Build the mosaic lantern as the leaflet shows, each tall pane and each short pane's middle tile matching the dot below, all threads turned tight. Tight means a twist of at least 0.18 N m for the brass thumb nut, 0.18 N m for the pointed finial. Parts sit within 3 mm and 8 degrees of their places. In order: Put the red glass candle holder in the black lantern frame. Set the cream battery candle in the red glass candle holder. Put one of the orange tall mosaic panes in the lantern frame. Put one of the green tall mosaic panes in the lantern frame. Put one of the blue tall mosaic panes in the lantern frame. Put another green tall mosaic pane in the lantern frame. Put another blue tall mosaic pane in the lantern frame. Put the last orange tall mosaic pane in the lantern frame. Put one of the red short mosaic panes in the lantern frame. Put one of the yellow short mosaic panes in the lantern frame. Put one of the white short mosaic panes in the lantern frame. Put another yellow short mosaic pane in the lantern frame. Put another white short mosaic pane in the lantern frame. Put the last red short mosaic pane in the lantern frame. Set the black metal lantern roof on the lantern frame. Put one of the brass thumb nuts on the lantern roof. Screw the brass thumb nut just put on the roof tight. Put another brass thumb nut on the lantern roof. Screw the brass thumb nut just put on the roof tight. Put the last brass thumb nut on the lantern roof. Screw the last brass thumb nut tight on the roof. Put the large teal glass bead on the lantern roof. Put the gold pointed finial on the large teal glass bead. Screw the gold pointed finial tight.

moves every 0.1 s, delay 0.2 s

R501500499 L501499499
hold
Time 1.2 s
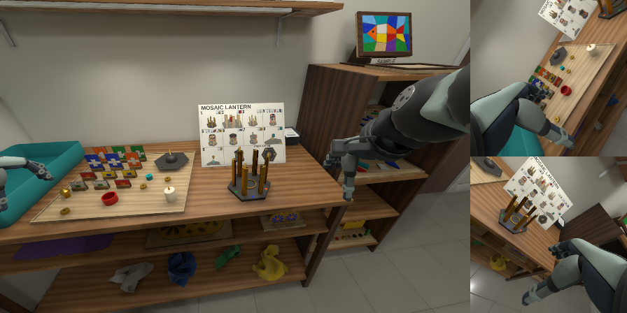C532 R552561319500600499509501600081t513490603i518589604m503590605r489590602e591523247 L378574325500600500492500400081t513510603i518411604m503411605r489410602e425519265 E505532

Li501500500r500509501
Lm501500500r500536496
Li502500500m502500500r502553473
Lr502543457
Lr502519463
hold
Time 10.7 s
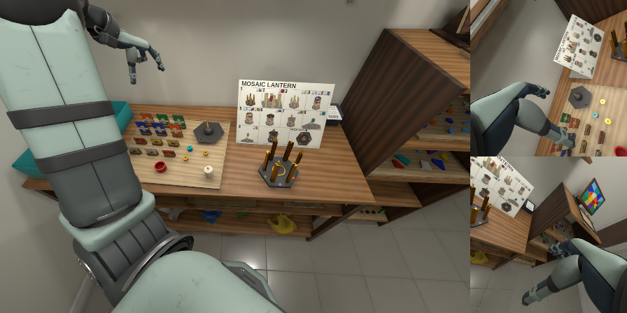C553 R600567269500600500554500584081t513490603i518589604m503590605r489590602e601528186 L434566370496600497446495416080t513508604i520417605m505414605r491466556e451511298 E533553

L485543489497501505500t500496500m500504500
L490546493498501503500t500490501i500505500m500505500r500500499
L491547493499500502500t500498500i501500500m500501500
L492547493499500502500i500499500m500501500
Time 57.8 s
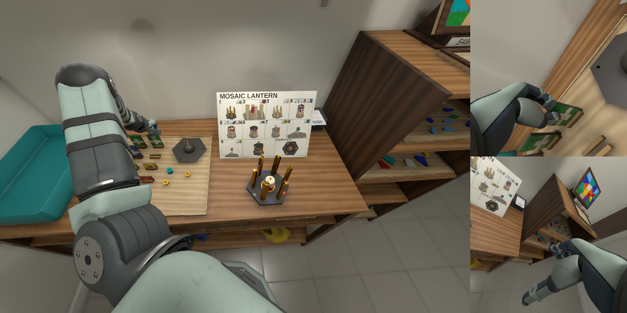C553 R600567269500600500554500584081t513490603i518589604m503590605r489590602e601528186 L406650391491600500503501400005t512469605i520451605m506452605r492466555e428549324 E533553

Lt500498499i500502500m499502499
Lt501488497i499503499m499505498r500500499
Lt502480493i499506497m499509496r500500497
L500497499t503476490i498509496m499511495
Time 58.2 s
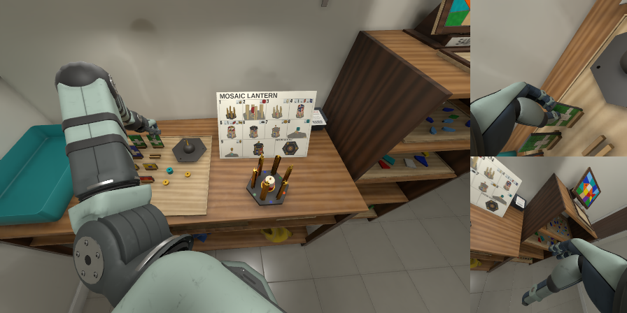C553 R600567269500600500554500584081t513490603i518589604m503590605r489590602e601528186 L406650391491600500503501400003t512469605i520453606m505453605r492466555e428549324 E533553

L502489498m499511494r500500498
L507479496500501500500i498510496m500512494r500500498
L524476491499505500500m500512494r500500498
L541476485498508500500t502478490r500500498
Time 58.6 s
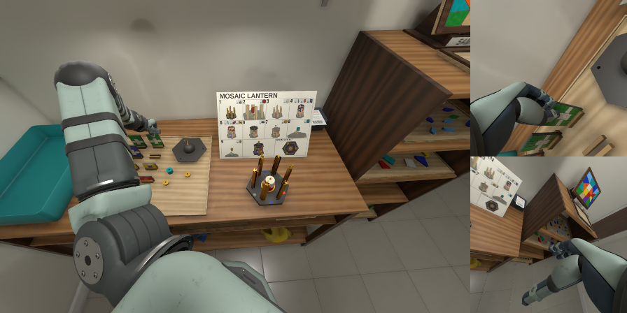C553 R600567269500600500554500584081t513490603i518589604m503590605r489590602e601528185 L406647391491600500503501400001t512466605i519453605m504454606r492466552e430545323 E533553

L550475481498510500500e524468489
L553475480498511500500r500500498e525469487
L554475480498511500500e527471486
L553475481497511500500
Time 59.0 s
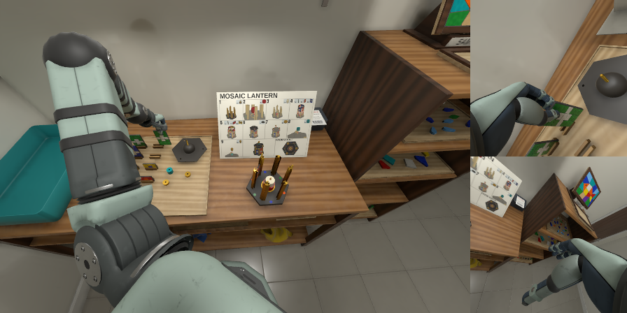C553 R600567269500600500554500584081t513490603i518589604m503590605r489590602e601528186 L424636384491600499490498401000t513467605i520453605m505454606r492466550e440532319 E533553

L553476480497511500500r500499499
L555476480498511500500
L554475480498511501500
L553475480497511501500r500499499
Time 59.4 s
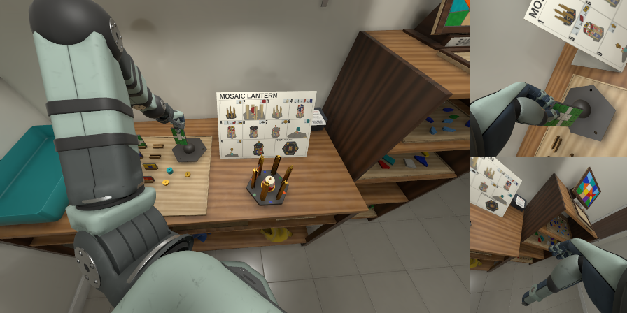C553 R600567269500600500554500584081t513490603i518589604m503590605r489590602e601528186 L448626376490599497473495404000t513467605i520453605m505454606r492466548e453520311 E533553

L553476481497511500500
L553476481498511500500
L554478480498511501500
L555481480498511501500
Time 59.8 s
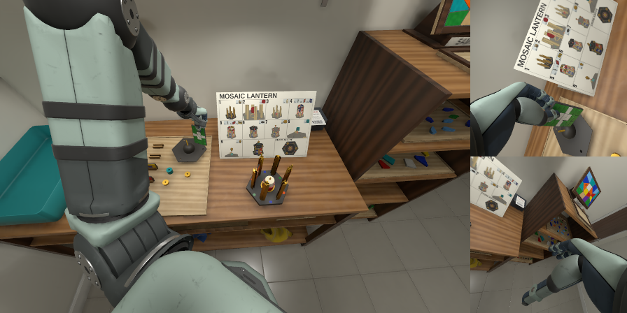C553 R600567269500600500554500584081t513490603i518589604m503590605r489590602e601528186 L472615368488599496457491410000t513467605i520453605m505454606r492464547e466512300 E533553

L556485479497511501500
L557488479498512501500
L556493480498512501500
L557497480498512501500
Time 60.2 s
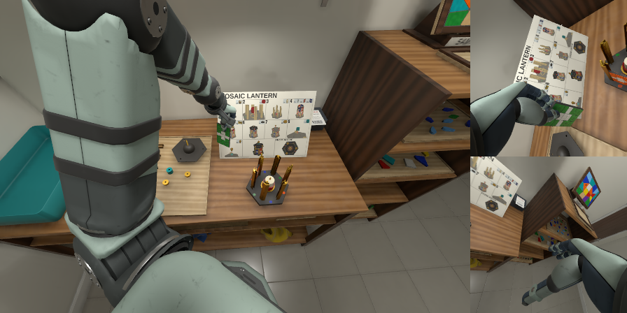C553 R600567269500600500554500584081t513490603i518589604m503590605r489590602e600528186 L497608359485599494443486419000t513467605i520453605m505454606r492464547e477510291 E533553

L557499479498512501500
L558499478498512501500
L556499479498511501500t501479490i498511495e518509500
L555500480498511501500e512510507
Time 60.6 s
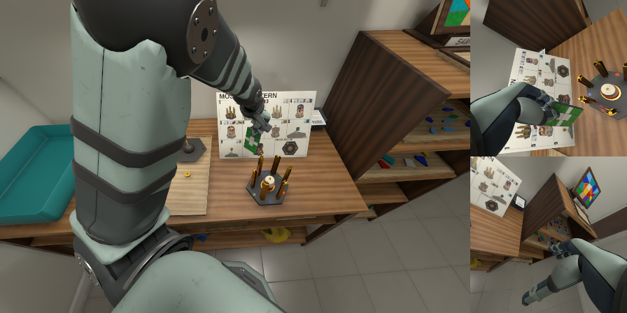C553 R600567269500600500554500584081t513490603i518589604m503590605r489590602e600528186 L523607350481598495429483432000t513467605i520453605m505454606r492464547e488513286 E533553

L543504484499509501500e510510510
L530508489499507500500
L515513494500504500500
L503516498e506508509
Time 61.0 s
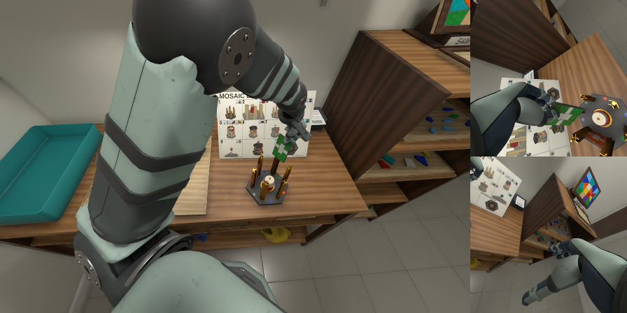C553 R600567269500600500554500584081t513490603i518589604m503590605r489590602e600528186 L545609342478597495420479444000t512467605i521454605m505454606r492464547e493517289 E533553

L499510499e501505509
L497503500
hold
hold
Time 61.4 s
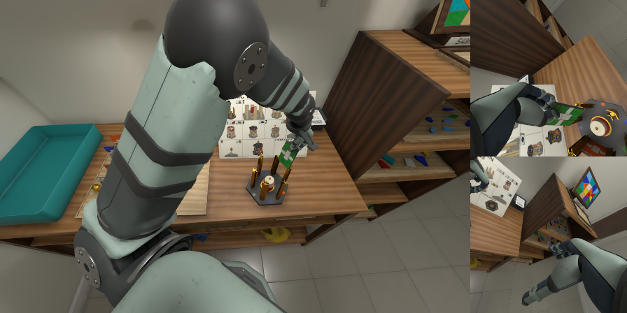C553 R599567269500600500554500584081t513490603i518589604m503590605r489590602e600528186 L548614341478597496419479445000t512467605i521454605m505454606r492464547e495519292 E533553

hold
hold
hold
L497499501
hold
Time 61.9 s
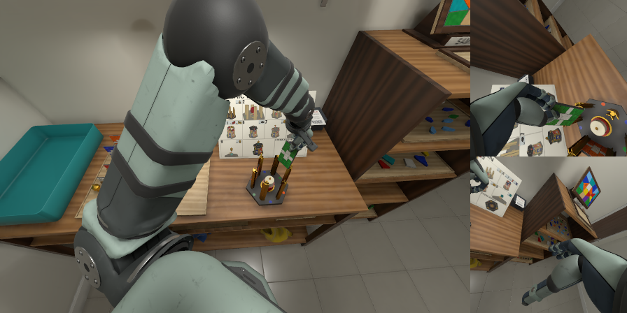C553 R600567269500600500554500584081t513490603i518589604m503590605r489590602e600528186 L548614341478597496419479445000t512467605i521454605m505454606r492464547e495519292 E533553

hold
hold
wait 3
L503503503502499503500e506507503
L508505507503498506500
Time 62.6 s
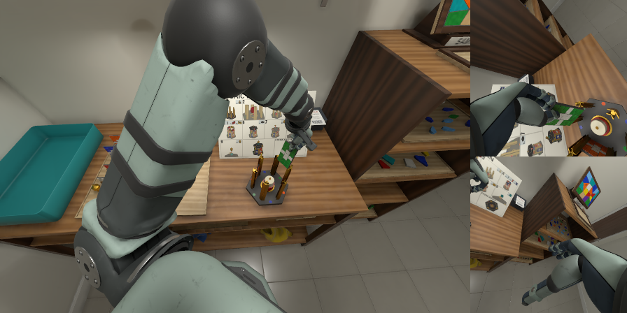C553 R600567269500600500554500584081t513490603i518589604m503590605r489590602e600528186 L547614341478597496419479445000t512467605i521454605m505454606r492464547e494519292 E533553

L507505506502498504500e510510505
L504503504t503478491
L501502502
L500501502
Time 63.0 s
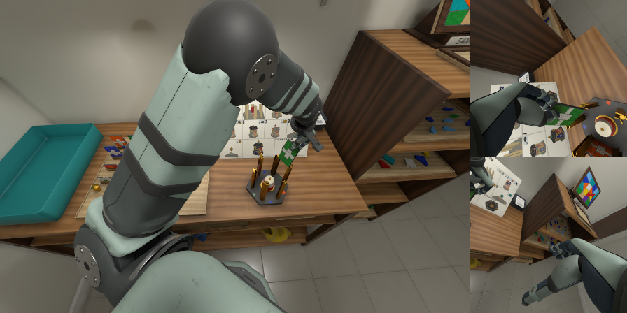C553 R600567269500600500554500584081t513490603i518589604m503590605r489590602e600528186 L550616344472596498421476443000t512467605i521454605m505454606r492464547e498522293 E533553

L501501501
L501501500
L498501498502500497500
L493501496505500493500
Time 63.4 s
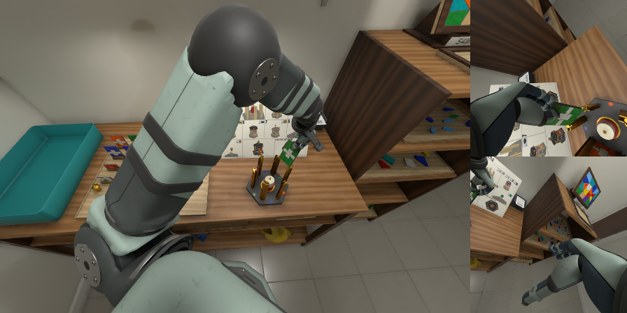C553 R600567269500600500554500584081t513490603i518589604m503590605r489590602e600528186 L551617345473596498421476443000t512467605i521454605m505454606r492464547e499523294 E533553

L490500494506500491500
L489501493507500489500
L489502493507500489500i497511495
L491503495506500491500
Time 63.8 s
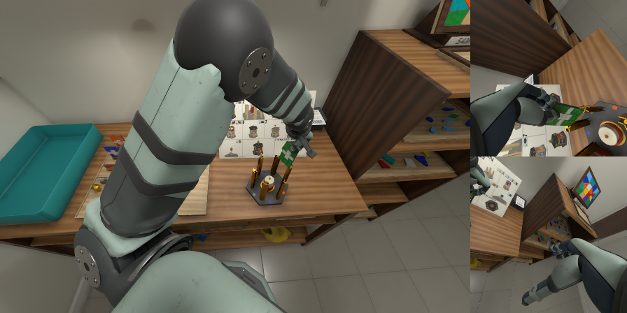C553 R599567269500600500554500584081t513490603i518589604m503590605r489590602e600528186 L549618343485599507419492441000t512467605i521454605m505454606r492464547e495519292 E533553

L494502497504500495500
hold
hold
hold
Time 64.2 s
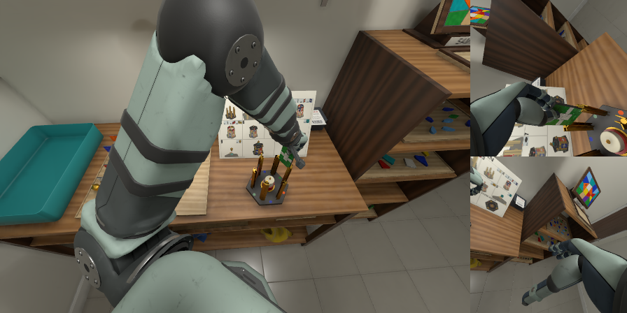C553 R600567269500600500554500584081t513490603i518589604m503590605r489590602e600528186 L547619342494599513419502441000t512467605i521454605m505454606r492464547e494518291 E533553

hold
L499510500
L499521500
L499528500e510517517
L499531500e506519523
